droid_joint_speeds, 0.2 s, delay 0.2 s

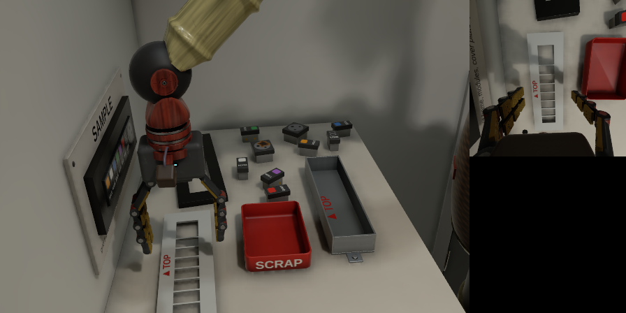R joints -37 51 13 67 1 49 100, 618 453 70, 0 1 -100, -89 -46 0, 104. Torso joints 259. Camera 301 942 544, 35 -79 -50, -92 -38 -5

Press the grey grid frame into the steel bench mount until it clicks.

[0.00, 0.01, 0.00, -0.01, 0.00, 0.00, 0.00, 0.21, 0.000]
